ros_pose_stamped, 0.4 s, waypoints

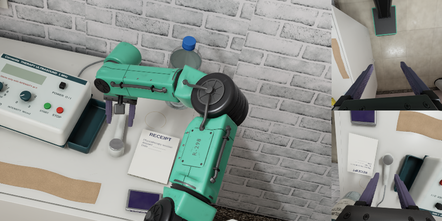R 254 -595 85, 0 0 -100, 100 6 0, 44. L 391 -7 307, 0 0 -100, 0 100 0, 80. Camera 101 235 1242, 3 -61 -79, -98 -18 10
right_pose: {position: {x: 0.2545, y: -0.5945, z: 0.0847}, orientation: {x: 0.684, y: 0.729, z: 0.000, w: 0.000}}
right_gripper: {position: 0.0440}
left_pose: {position: {x: 0.3909, y: -0.0074, z: 0.3066}, orientation: {x: 0.000, y: -1.000, z: -0.001, w: 0.001}}
left_gripper: {position: 0.0800}

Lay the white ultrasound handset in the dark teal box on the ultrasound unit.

right_pose: {position: {x: 0.2539, y: -0.5936, z: 0.0198}, orientation: {x: 0.684, y: 0.729, z: 0.000, w: 0.000}}
left_pose: {position: {x: 0.3909, y: -0.0071, z: 0.3066}, orientation: {x: 0.000, y: -1.000, z: -0.001, w: 0.001}}
